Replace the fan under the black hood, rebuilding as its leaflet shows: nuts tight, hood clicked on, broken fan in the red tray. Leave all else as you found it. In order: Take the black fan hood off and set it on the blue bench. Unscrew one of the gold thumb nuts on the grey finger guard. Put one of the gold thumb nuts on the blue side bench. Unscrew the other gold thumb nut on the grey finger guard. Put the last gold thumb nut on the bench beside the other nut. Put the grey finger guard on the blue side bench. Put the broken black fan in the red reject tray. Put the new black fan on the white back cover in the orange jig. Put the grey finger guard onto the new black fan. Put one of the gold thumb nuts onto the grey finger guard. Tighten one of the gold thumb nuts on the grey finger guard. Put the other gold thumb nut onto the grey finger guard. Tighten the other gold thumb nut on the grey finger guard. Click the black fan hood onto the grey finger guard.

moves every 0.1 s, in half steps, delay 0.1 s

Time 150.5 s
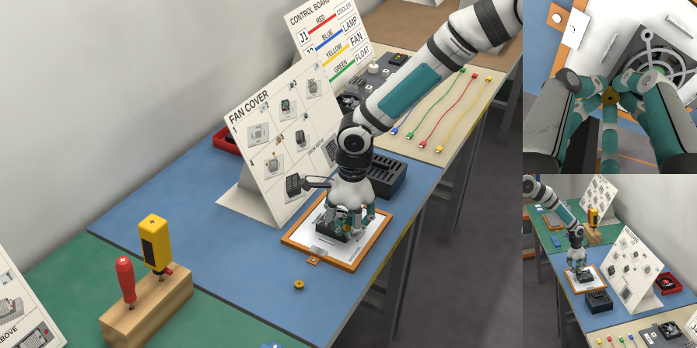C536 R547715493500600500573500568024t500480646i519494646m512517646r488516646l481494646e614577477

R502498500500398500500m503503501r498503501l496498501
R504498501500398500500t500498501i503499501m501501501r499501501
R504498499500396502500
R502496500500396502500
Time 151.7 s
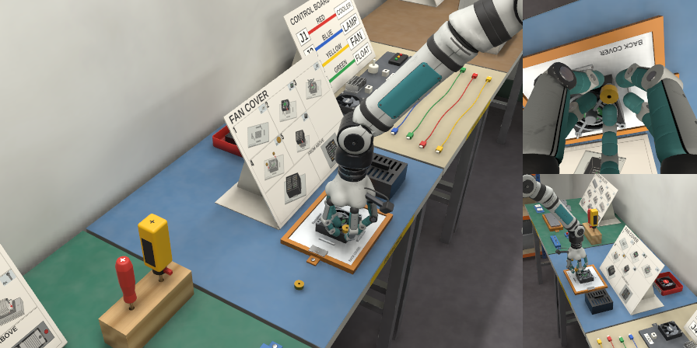C536 R547715493500600500401500512032t500476646i523493647m514520647r485519647l477492647e614577477

R502498500500398500500
R504498501500398500500
R504498499500398500500
R502498498500396502500
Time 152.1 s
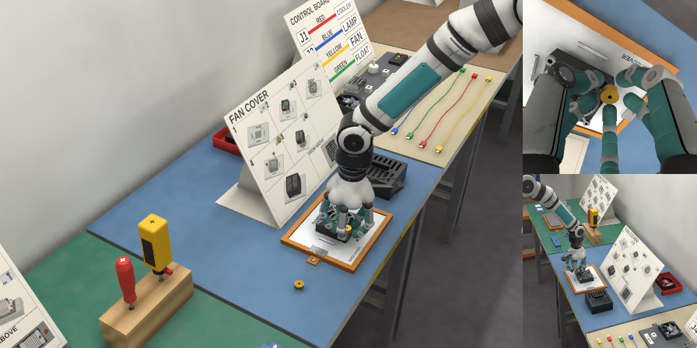C536 R547715493500600500421500438032t500476646i523493647m514520647r485519647l477492647e614577477

R502498500500396502500
R502496500502398500500
R502498498502398500500
R502498498500398500500
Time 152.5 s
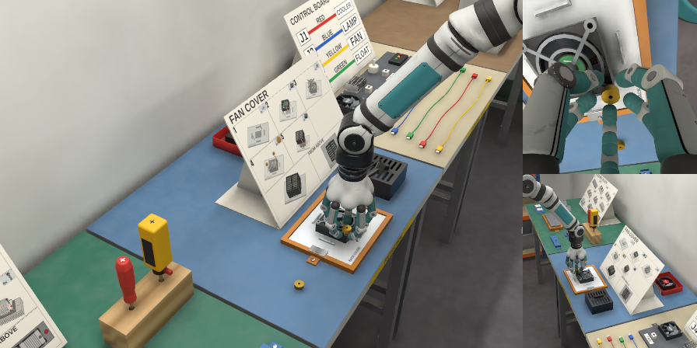C536 R547715493500600500499500400033t500476646i523493647m514520647r485519647l477492647e614577477

R504498501500398500500
R502498500500398500500
R502498498500398500500
R502498498500398500500
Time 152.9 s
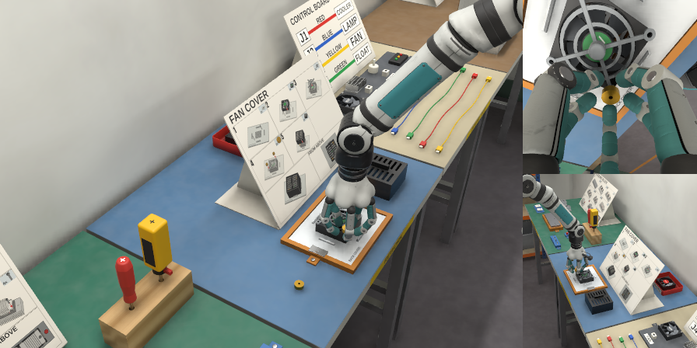C536 R547715493500600500570500428033t500476646i523493647m514520647r485519647l477492647e614577477

R502496500500424502500
R502498500500468502500
R504498501500494500500
hold
